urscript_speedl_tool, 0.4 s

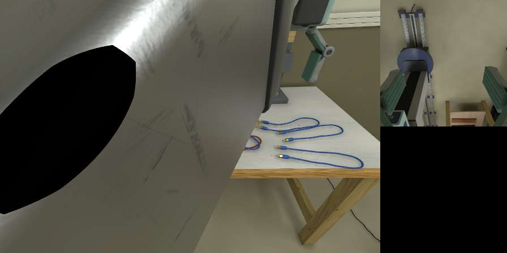R 136 135 283, 0 100 0, 100 0 -2, 96. Base. Camera 563, -3 62 78, 100 5 0

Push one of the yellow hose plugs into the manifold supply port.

speedl(in_tool([0.000, 0.000, 0.000, 0.00, 0.00, 0.00]), a=5)
rq_move(0)
set_base([0.299, -0.001, 0.003])
